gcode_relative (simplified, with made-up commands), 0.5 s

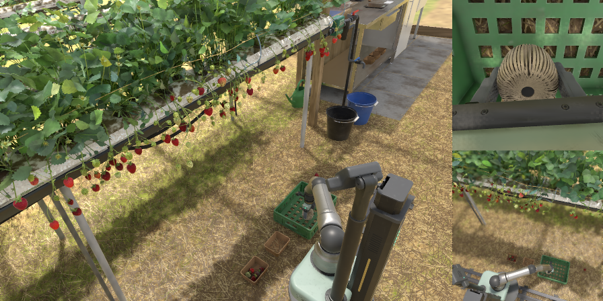R 396 -510 99, 0 0 -100, 9 -100 0, 72. Camera -229 894 1781, 56 -58 -59, -75 -65 -8

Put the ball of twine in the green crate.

G91 G1 X-0.3 Y0.3 Z-45.3 A0.0 B0.0 C0.0 S66.9
